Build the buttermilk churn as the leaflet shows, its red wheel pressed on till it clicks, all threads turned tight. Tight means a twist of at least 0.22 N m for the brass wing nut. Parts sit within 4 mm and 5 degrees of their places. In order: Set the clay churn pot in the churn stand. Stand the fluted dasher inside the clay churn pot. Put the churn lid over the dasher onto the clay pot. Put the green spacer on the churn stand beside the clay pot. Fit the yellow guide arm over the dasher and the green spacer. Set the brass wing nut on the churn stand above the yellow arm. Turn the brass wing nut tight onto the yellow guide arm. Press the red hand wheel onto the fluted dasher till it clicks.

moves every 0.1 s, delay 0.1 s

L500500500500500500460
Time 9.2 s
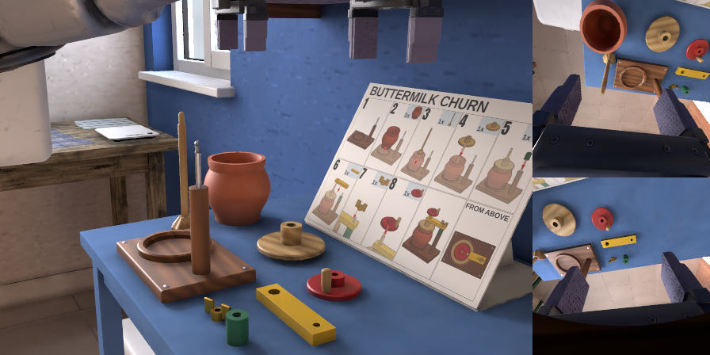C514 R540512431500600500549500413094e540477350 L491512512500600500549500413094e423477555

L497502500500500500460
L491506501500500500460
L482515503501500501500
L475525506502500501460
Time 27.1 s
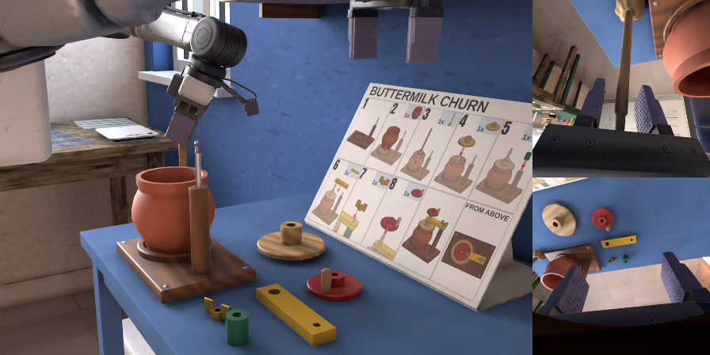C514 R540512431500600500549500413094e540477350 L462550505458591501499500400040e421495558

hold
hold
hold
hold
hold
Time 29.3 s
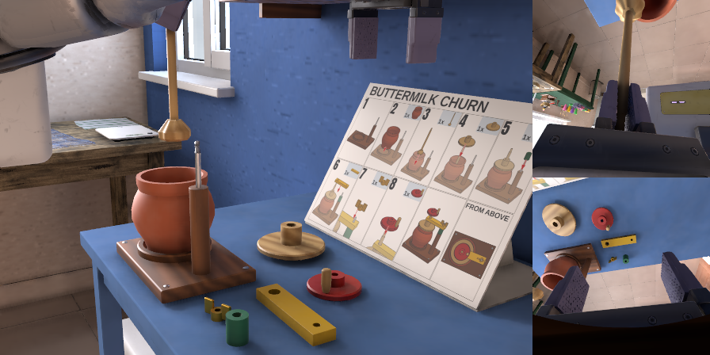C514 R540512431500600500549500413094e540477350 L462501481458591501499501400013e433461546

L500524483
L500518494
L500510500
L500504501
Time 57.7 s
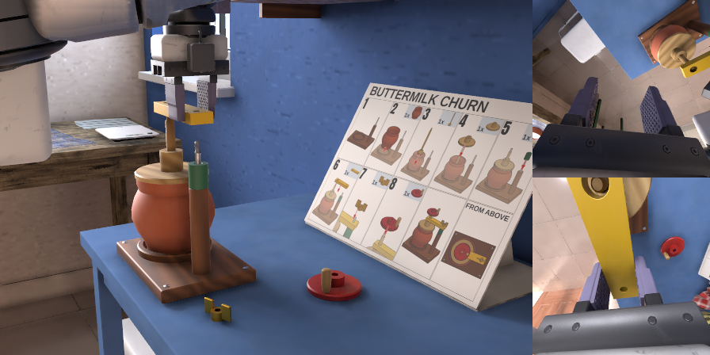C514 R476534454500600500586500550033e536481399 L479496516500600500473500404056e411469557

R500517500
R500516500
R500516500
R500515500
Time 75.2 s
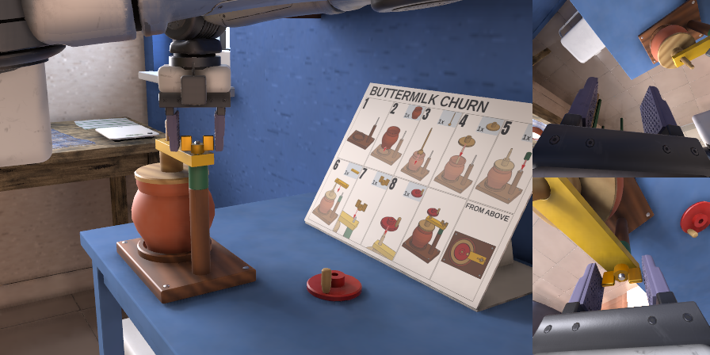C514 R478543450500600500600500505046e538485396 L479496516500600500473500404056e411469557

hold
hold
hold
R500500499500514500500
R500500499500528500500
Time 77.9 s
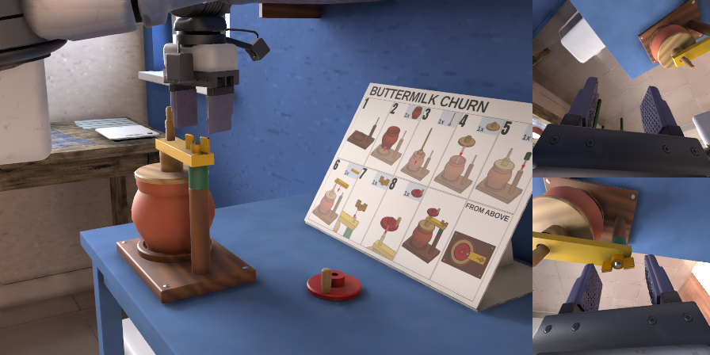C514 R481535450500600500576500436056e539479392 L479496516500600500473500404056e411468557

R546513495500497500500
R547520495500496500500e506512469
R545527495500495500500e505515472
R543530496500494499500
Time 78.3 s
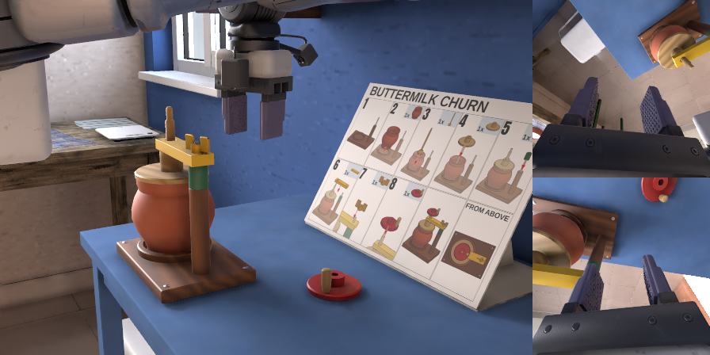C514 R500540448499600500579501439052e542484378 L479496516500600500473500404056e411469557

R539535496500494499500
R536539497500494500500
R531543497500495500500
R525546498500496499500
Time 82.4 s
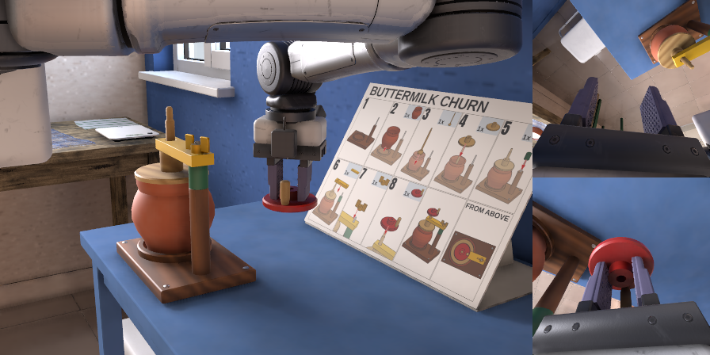C514 R509559453501600500597500477029e543497379 L479496516500600500473500404056e411469557

R467461515499476500500
R467461515499476500500e492475528
R466462515500477501500e490476528
R465463515500478501500e488478529
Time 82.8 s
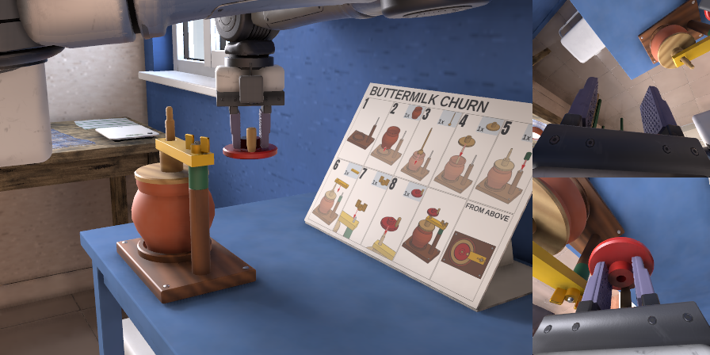C514 R494542459501600500599499513029e540487391 L479496516500600500473500404056e411469557

R464465516500481500500e486478530
R463466517500484500500
R462470517500487500500
R462476517500490500500
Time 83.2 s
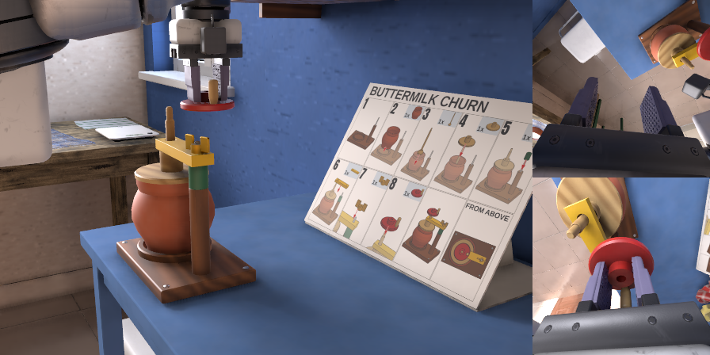C514 R478527466500600500592500540029e534477404 L479496516500600500473500404056e411469557

R467492514500493500500
R475506511500495501500
R486513506
R495512502501499500500
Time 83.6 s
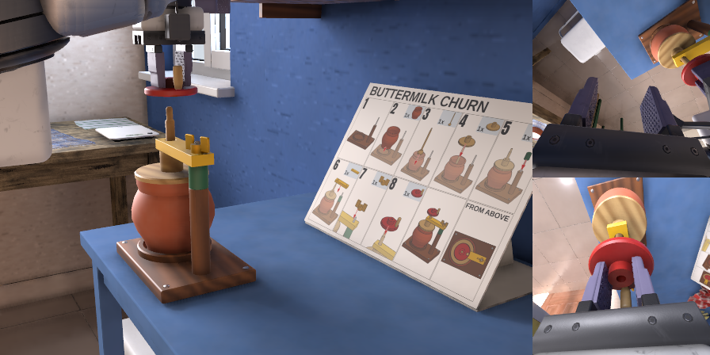C514 R465524472500600499587500549029e526474417 L479496516500600500473500404056e411469557

R500508500500499500500
hold
R500500500500500500500
hold
hold
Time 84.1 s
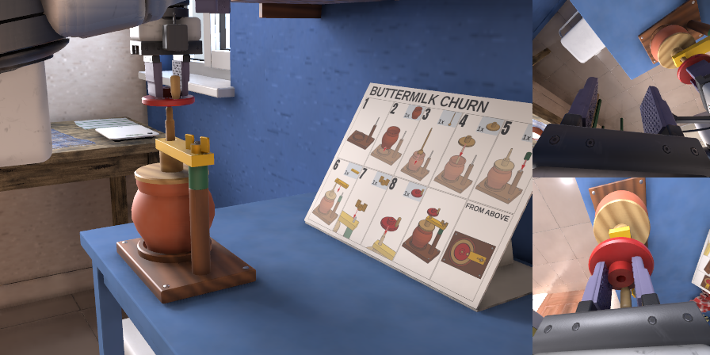C514 R465527472500600500587500550029e526476418 L479496516500600500473500404056e411469557

R501501500
R501503501
R500506501
R500509500
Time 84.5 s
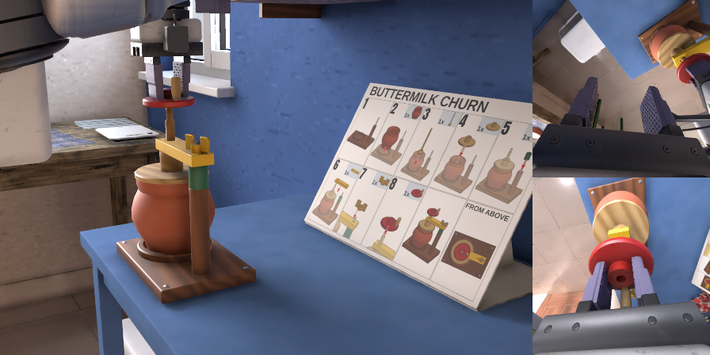C514 R465528472500600500587500550029e526476418 L479496516500600500473500404056e411469557

R500512500
R500513500
R500511500
R500509500
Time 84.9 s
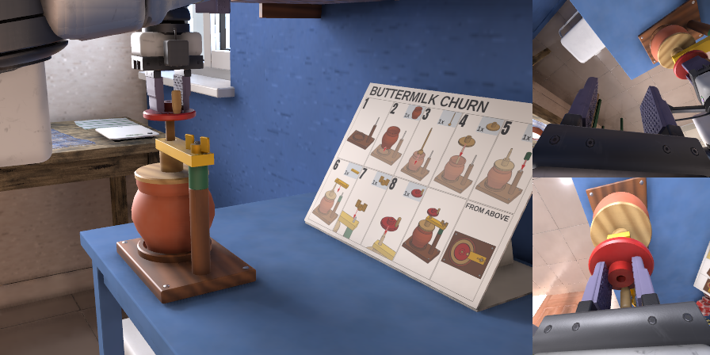C514 R465533472500600500587500550029e526479419 L479496516500600500473500404056e411469557

R500508499
R500509499
hold
hold
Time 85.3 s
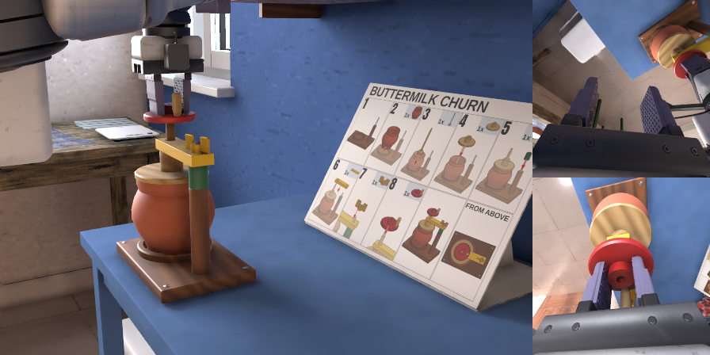C514 R465534473500600500587500550029e526480419 L479496516500600500473500404056e411469557

R500503499
R500499499500500500523
hold
R500499500
R500499500
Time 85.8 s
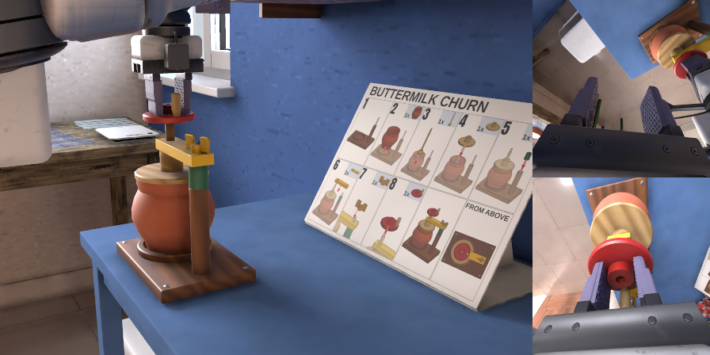C514 R465534472500600500587500550037e526480419 L479496515500600500473500404056e411469557

R500499500
hold
R500499500
R500493500e499491499
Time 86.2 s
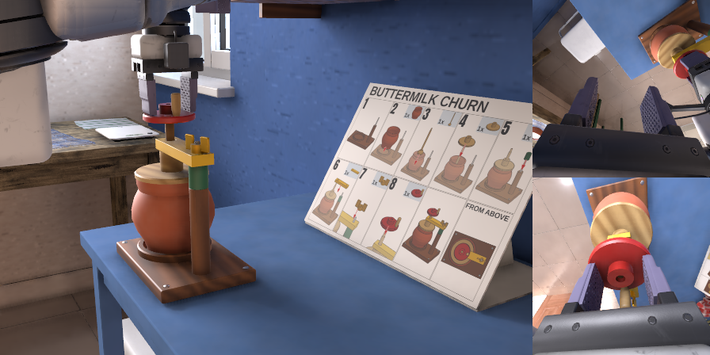C514 R465534472500600500587500550052e526480419 L479496516500600500473500404056e411469557

R500485500e498486498
R502474499e498483496
R504465497e500482492
R513463489
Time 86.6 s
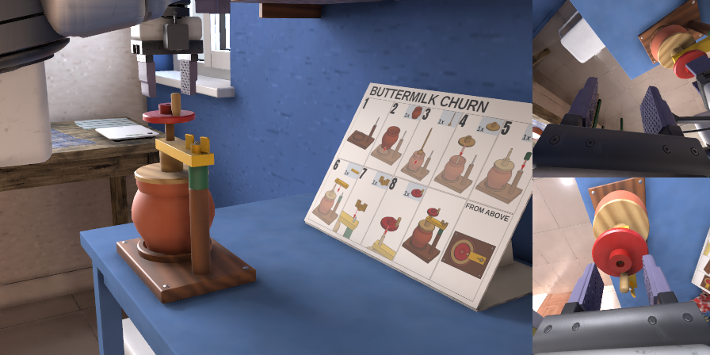C514 R465525472500600500587500550052e526475418 L479496516500600500473500404056e411469557

R522468481
R527473476
R527477477
R521483482
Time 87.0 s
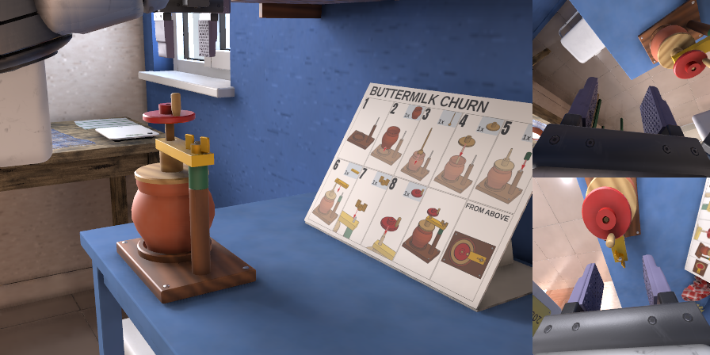C514 R475511464500600500587500550052e530468406 L479496515500600500473500404056e411469557

R514490488
hold
R502499499
hold
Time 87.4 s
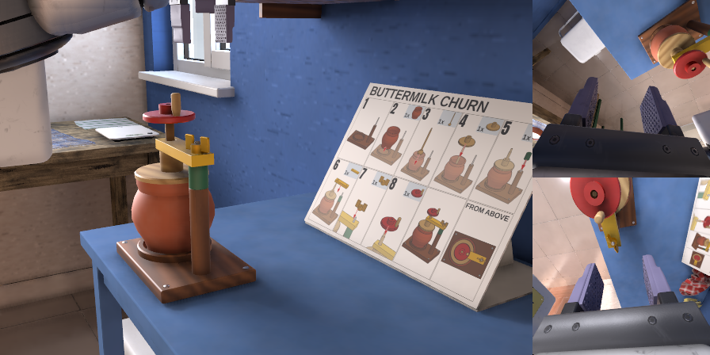C514 R480507459500600500587500550052e534467398 L479496515500600500473500404056e411469557

hold
hold
hold
hold
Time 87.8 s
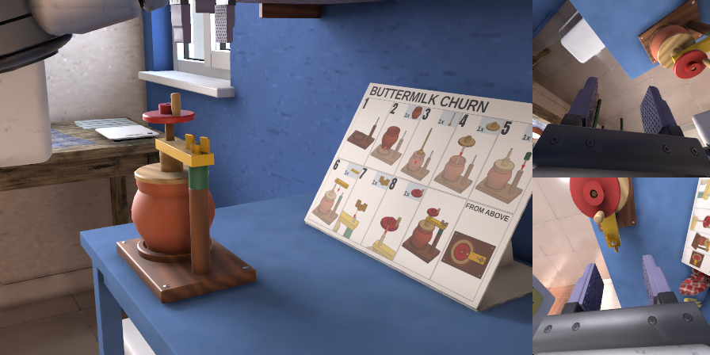C514 R480507459500600500587500550052e534467398 L479496516500600500473500404056e411469557

hold
hold
hold
hold
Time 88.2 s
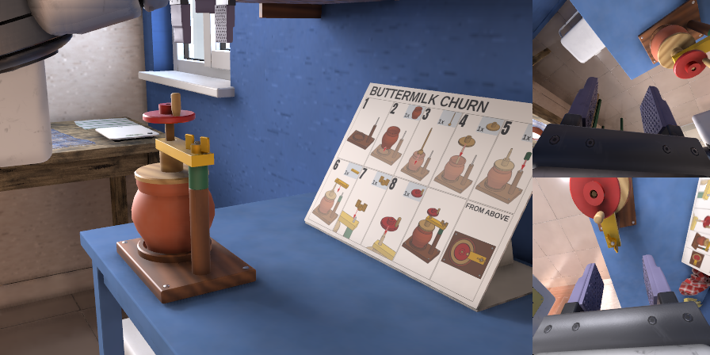C514 R480507459500600500587500550052e533467398 L479496516500600500473500404056e411469557

done
